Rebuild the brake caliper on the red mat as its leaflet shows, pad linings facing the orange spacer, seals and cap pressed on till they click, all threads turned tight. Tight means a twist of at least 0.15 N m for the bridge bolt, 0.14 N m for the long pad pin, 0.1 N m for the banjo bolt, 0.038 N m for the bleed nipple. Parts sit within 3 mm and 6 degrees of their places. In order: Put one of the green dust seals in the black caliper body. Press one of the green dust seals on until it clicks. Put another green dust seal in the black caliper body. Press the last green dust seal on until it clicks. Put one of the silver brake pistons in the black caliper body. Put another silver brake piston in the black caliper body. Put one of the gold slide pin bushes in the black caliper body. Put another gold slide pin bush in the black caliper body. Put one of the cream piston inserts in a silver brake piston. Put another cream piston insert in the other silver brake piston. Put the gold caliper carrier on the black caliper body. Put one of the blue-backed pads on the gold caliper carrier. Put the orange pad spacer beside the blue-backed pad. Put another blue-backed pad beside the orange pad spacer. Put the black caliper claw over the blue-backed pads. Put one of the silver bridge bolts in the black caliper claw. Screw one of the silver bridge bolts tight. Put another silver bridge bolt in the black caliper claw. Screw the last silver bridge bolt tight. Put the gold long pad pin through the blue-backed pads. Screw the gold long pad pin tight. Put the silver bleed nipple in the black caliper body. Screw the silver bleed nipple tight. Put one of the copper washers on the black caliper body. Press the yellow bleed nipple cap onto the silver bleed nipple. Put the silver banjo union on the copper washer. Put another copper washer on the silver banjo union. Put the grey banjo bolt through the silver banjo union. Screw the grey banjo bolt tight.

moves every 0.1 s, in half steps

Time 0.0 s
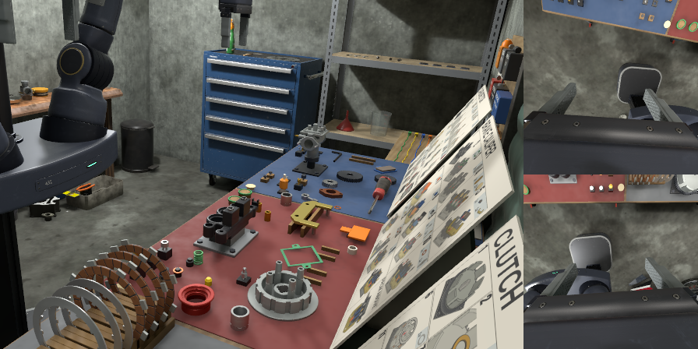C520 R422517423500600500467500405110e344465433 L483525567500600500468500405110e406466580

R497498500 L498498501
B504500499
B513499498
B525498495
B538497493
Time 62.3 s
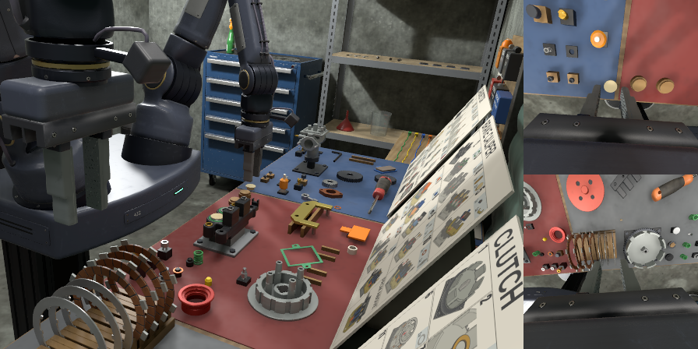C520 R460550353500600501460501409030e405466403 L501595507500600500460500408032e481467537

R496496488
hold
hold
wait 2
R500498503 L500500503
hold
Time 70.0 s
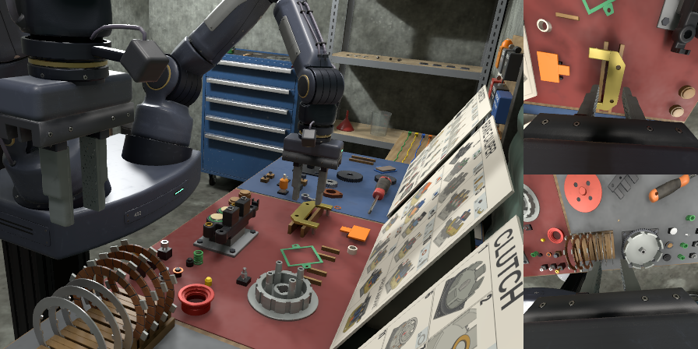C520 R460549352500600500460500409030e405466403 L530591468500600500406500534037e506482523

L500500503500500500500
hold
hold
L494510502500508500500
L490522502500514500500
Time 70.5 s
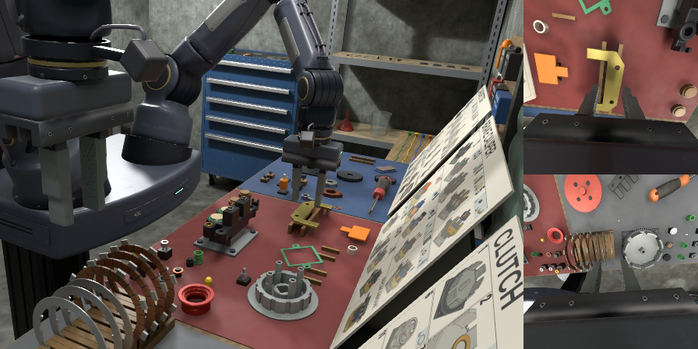C520 R460549352500600500460500409030e405466403 L530592468500600500407500536037e506482523

L491528501500510500500
L497528502
L498516501
hold
L498498501
L498498501499500498482
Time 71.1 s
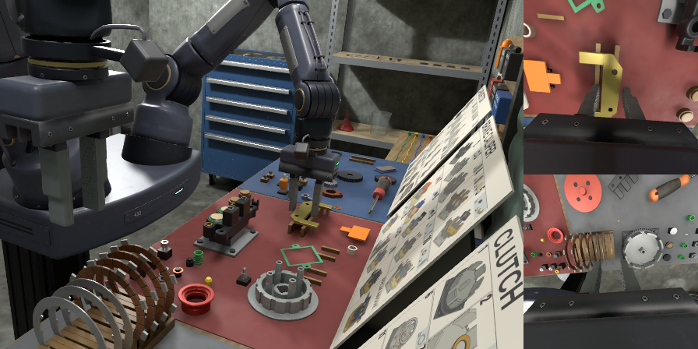C520 R460549352500600500460500409030e405466403 L529597468500600500408500540037e508484521

hold
L501498502500500500500
hold
hold
L498500501
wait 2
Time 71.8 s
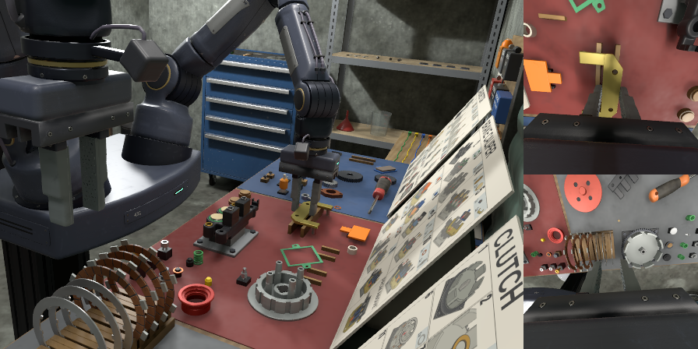C520 R460549352500600500460500409030e405466403 L529597468500600500408500540028e508484521

L498474501
L496448501
L481422494
L458414485
L430432473
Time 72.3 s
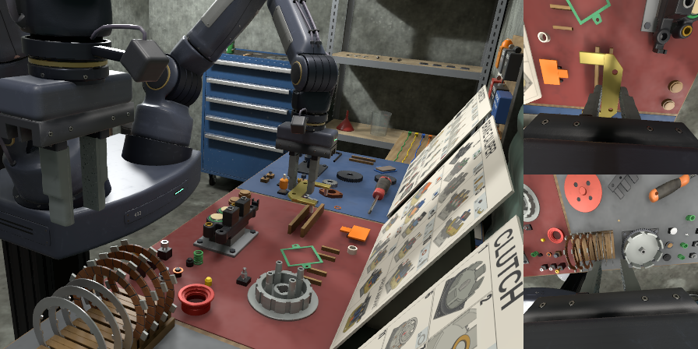C520 R460549352500600500460500409030e405466403 L524583466500600500408500540028e501477525

L409460464
L395476458
L391480456
L390486457
L393492458
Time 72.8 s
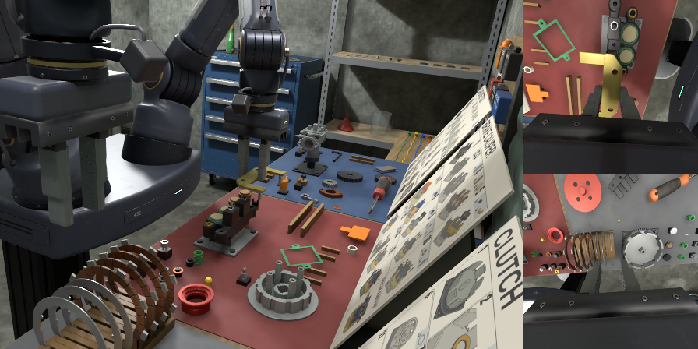C520 R460549352500600500460500409030e405466402 L498575455500600500408500540028e492472519

L398506459
L413520466
L445532480
L473538492
L494526502
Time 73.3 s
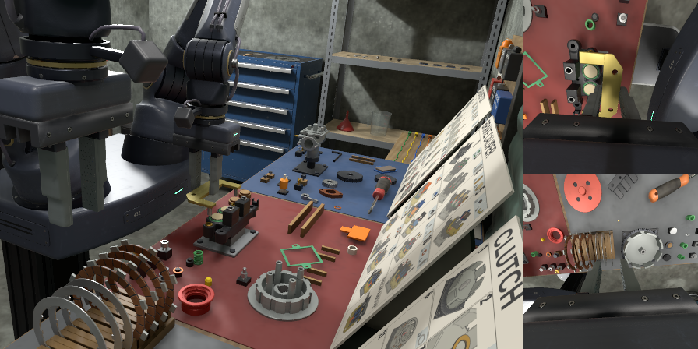C520 R460549351500600500460500409030e405466402 L479582447500600500408500540028e490473506

L500508503
hold
hold
hold
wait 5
L500502503
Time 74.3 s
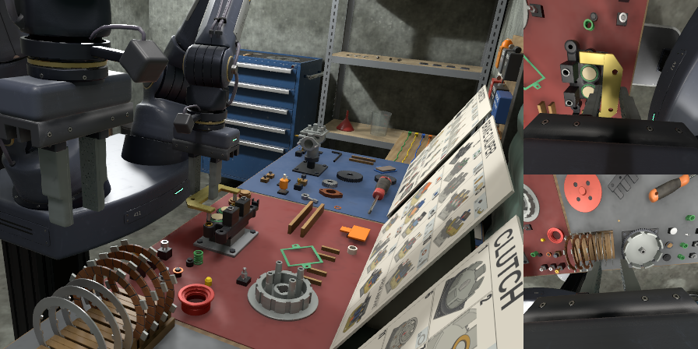C520 R460549351500600500460500409030e405466402 L479583447500600500408500540028e490473505

L500508503
L500510503
L498510504
L498510504
L500510503
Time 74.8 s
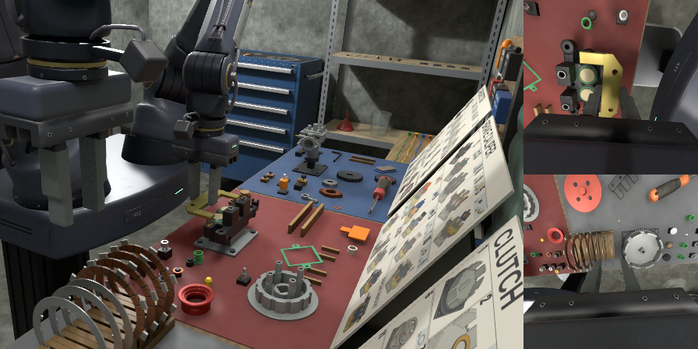C520 R460549351500600500460500409030e405466402 L479586447500600500408500540028e490474503

L501508502
L500508503
L498510501
L498508501
hold
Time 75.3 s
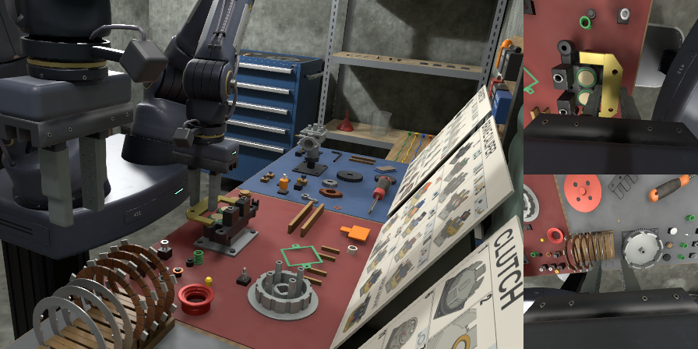C520 R460549351500600500460500409030e405466402 L479589447500600500408500540028e491475501

hold
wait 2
L500500503500502500510
L500500503500502500506
hold
hold
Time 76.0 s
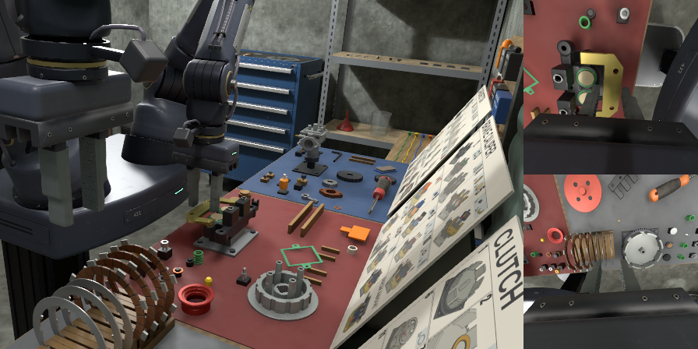C520 R460549351500600500460500409030e405466402 L479589447500600500409500541038e491475501

hold
hold
L500492503
L500480503
L500472503
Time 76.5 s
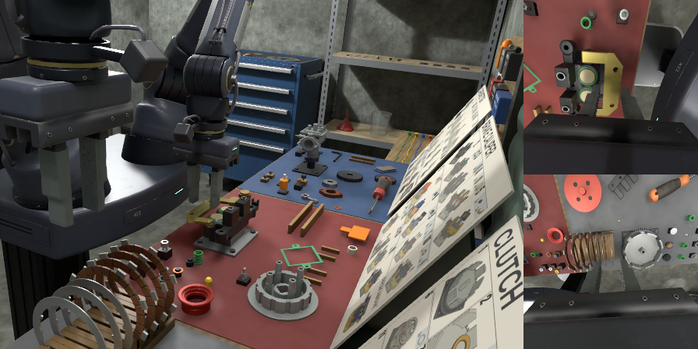C520 R460549351500600500460500409030e405466402 L479586447500600500409500540034e491474503

L500472503
L500476503
hold
hold
L498500501
hold
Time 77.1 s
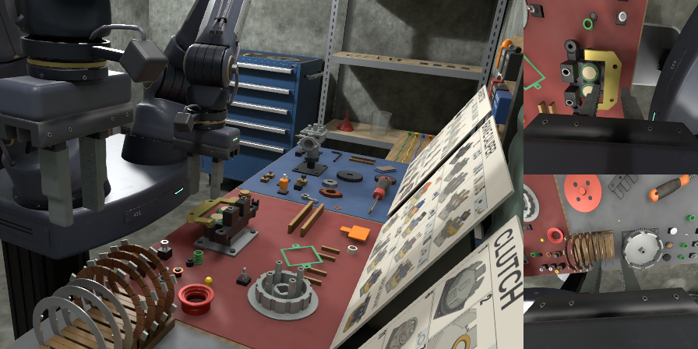C520 R460549351500600500460500409030e405466402 L479583447500600500409500541034e490473505

L500488503
L500468503e500494522
L500454503
L500452503
L498462501
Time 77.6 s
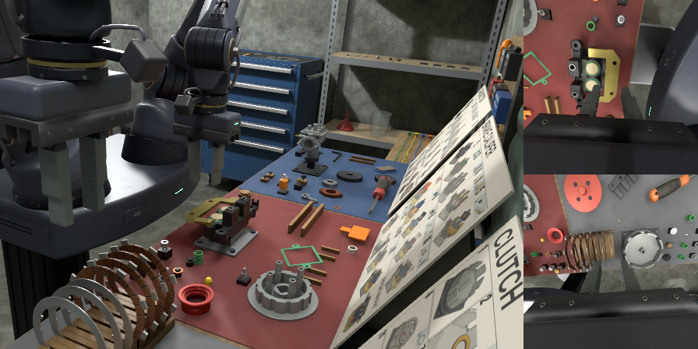C520 R460549352500600500460500409030e405466402 L480575447500600500409500541034e489471511

L498480501
hold
hold
hold
L502500503498496501500
L514500502498484501500
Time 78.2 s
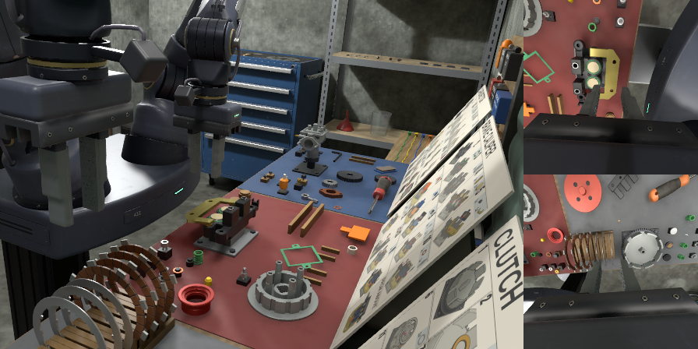C520 R460549351500600500460500409030e405466402 L480572447500600500408500540034e488471512

L533500499500470503500
L552500498501454504500e518510505
L572502501500438507500e526514509
L592502509501422509500e528514512
L610504518501408509500e530516515
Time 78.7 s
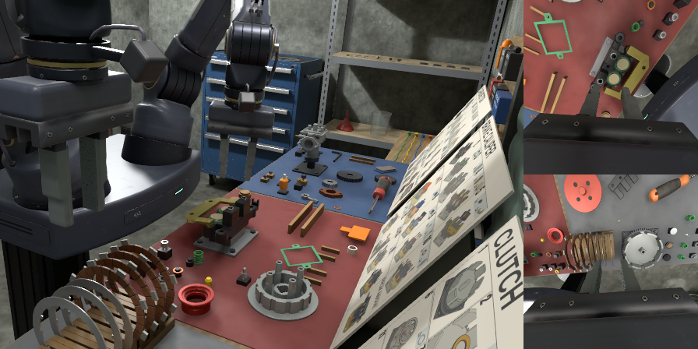C520 R460549351500600500460500409030e405466402 L496573447495600499400495492034e493473514

L631508531504394509500e534520520
L641512545504386509500e535522522
L653516566507376510500e538524527
L662518592507368510500e537526533
L660520615509366509500e536528538
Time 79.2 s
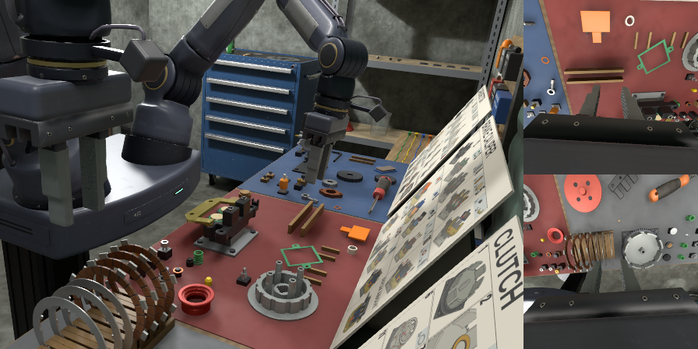C520 R460549351500600500460500409030e405466403 L536577462489599494464490407034e503479521

L651520636510368508500e535530539
L644522658511364505500e533530543
L625520669511370505500e528530544
L611518684512372504500e526530545
L588514682511384502500e521528544
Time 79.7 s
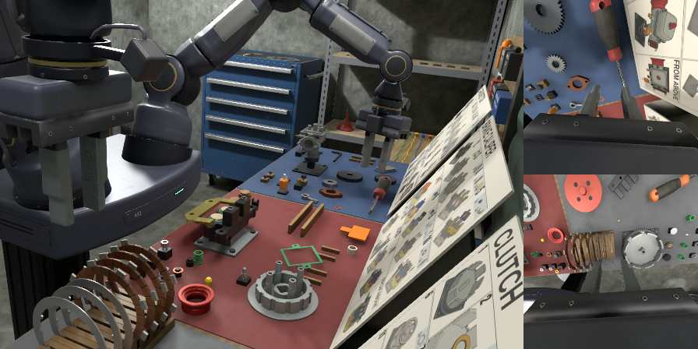C520 R460549352500600500460500409030e405466403 L569582499491599491569500428034e511488533

L569510683512390499500e516528545
L550506673510400498500e513526542
L534502661510410498500e510522539
L521500639508426497500
L512498618508438497500
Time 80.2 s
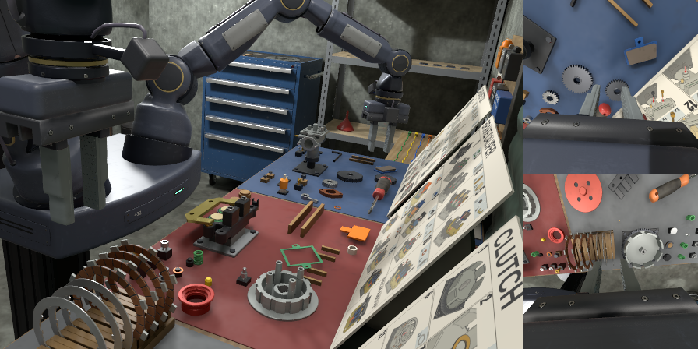C520 R460549352500600500460500409030e405466403 L585584550498600496598503520034e515494544

L504496590508452497500
L499496562506468498500
L499498537503482498500
L499498516
hold
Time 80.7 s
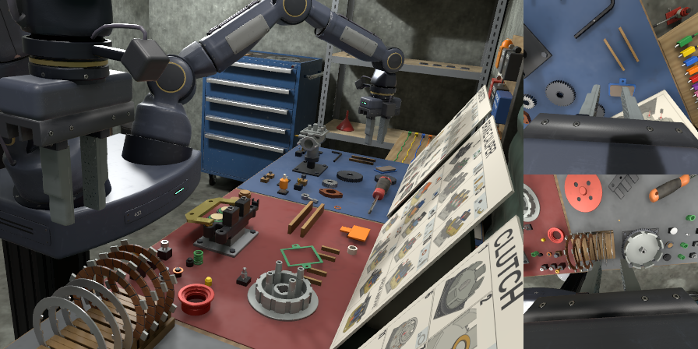C520 R460549352500600500460500409030e405466403 L586584565500600500589500546034e515496547

L499498498500500500500
L499498498
L500498497500500500532
L521500488
L546504478
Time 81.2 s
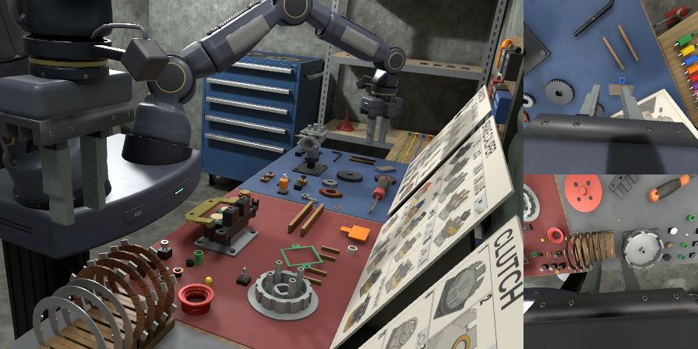C520 R460549352500600500460500409030e405466403 L587584564500600500589500546034e516498547

L551512475
L541516479
L521510488
hold
L498498501
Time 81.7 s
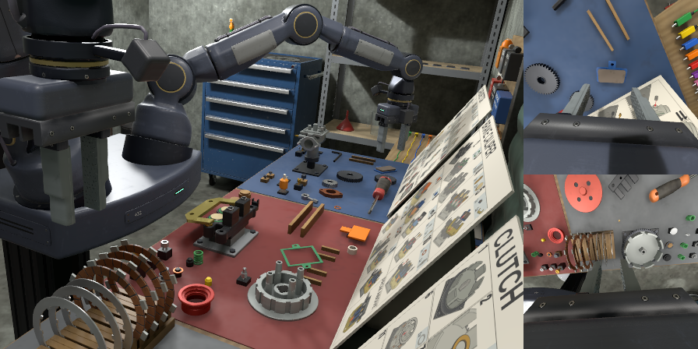C520 R460549352500600500460500409030e405466403 L597587559500600500589500546066e523507544

hold
L498502501
L497516502
L495534506500498500500
L496548508500496500500
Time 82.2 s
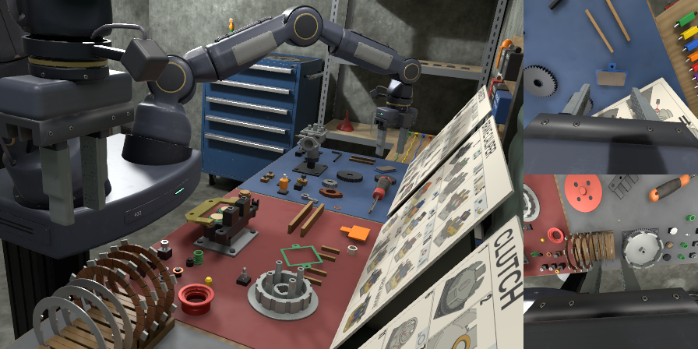C520 R460549352500600500460500409030e405466403 L597589560500600500589500546066e523508544

L496550508500496500500
L496544505
L497532502
L497516500
hold
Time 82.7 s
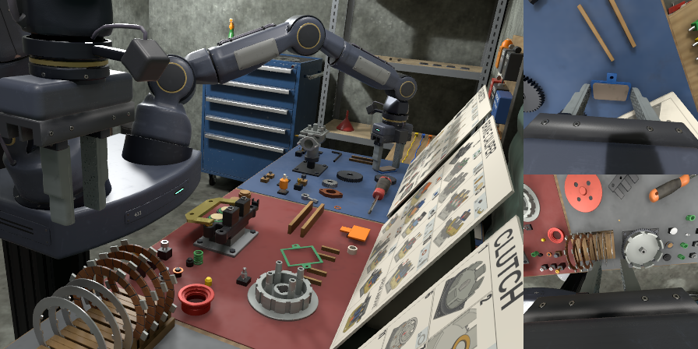C520 R460549352500600500460500409030e405466403 L596601561500600500588500548066e525513545

hold
L497496500500500500482
hold
L500498500
hold
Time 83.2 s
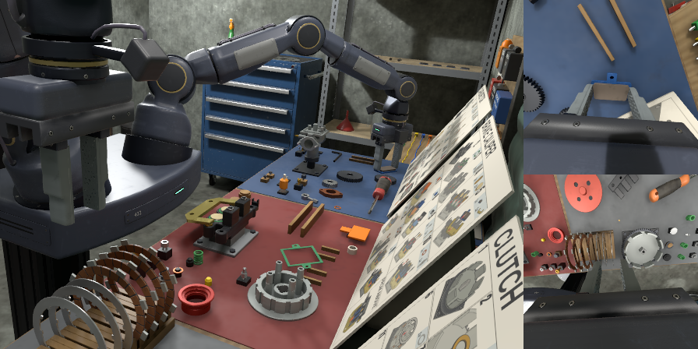C520 R460549352500600500460500409030e405466403 L596601561500600500588500548056e525513545

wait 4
L497498500
hold
hold
L497468500
L495438496500502500500
L482412481502510499500
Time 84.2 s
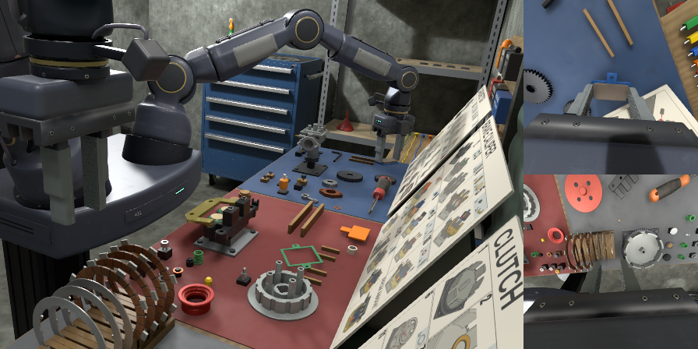C520 R460549352500600500459500409030e405466403 L596593560500600500588500547056e524509545

L461406461500522500500
L437430437500538500500
L417468416500552500500e438414487
L408490406501558502500e438426492
L409492408501556502500
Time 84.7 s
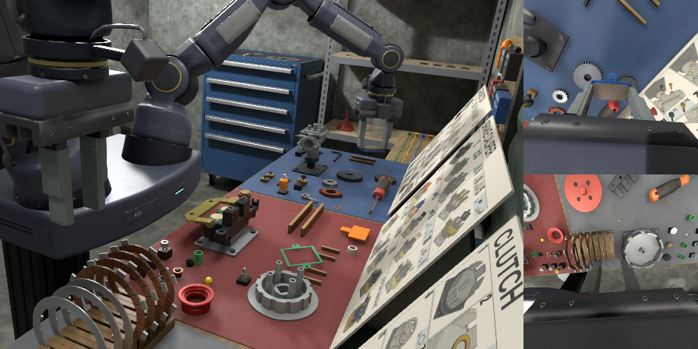C520 R460549352500600500459500409030e405466403 L579581543500600501599500512056e509487541

L408494406498558501500
L406494407498558501500
L409494408500556500500
L409494408501556502500
L408494406500558503500
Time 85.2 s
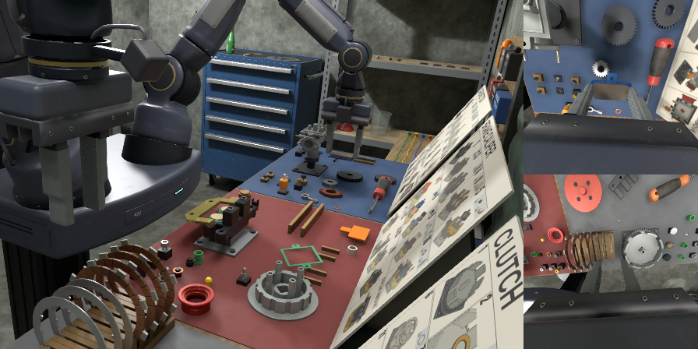C520 R460549352500600500460500409030e405466402 L552579514500600501589500454056e495474538

L409492408498558501500
L410492409498556501500
L407494409500556500500
L409496408500556500500
L410494409500556503500
